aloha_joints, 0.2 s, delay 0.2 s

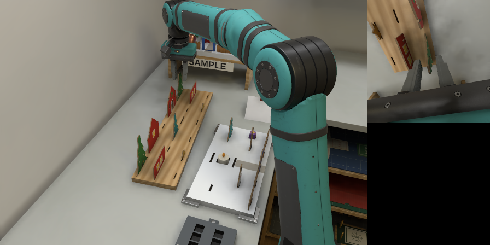R joints 16 16 85 0 79 39, 790 -212 914, 0 0 -100, 82 57 0, 26. Camera -29 444 1497, 62 -51 -60, -64 -77 -1
[0.283, 0.282, 1.475, 0.000, 1.383, 0.687, 0.24]

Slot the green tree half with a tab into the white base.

[0.282, 0.282, 1.475, 0.001, 1.385, 0.688, 0.00]
